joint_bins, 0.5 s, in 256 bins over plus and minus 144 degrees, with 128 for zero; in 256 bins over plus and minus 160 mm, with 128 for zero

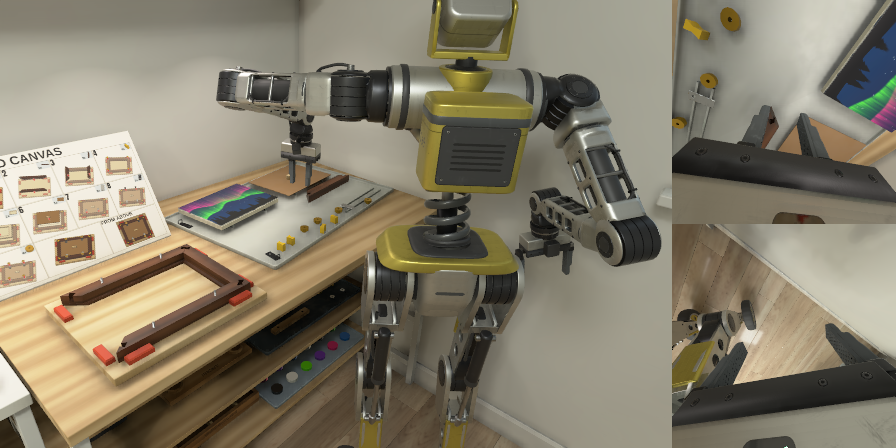R joints -52 12 5 135 0 -85 0, 113 -308 -15, -1 -20 -98, 11 -97 20, 110. L joints 81 63 -105 96 81 -67 17, 436 347 92, 4 2 -100, 32 95 3, 40. Torso joints 484. Base. Camera -899 259 637, 89 -2 -46, 0 -100 4

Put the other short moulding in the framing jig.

128 128 128 128 128 128 128 255 126 113 131 108 134 126 110 92 128 128 128 128
